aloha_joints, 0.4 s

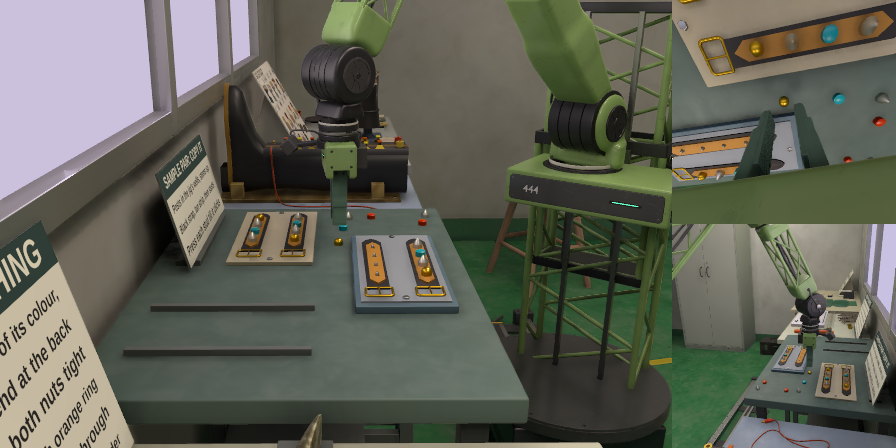R joints 12 37 113 0 30 35, 769 -150 839, 0 0 -100, -73 -69 0, 26. Torso joints 553. Base. Camera 1618 528 1181, -74 -60 -30, -63 78 0
[0.208, 0.648, 1.968, 0.000, 0.524, 0.604, 0.25, 0.553, 0.000, 0.000, 0.000]

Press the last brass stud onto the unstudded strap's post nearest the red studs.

[0.208, 0.685, 1.981, 0.000, 0.474, 0.603, 0.25, 0.553, 0.000, 0.000, 0.000]
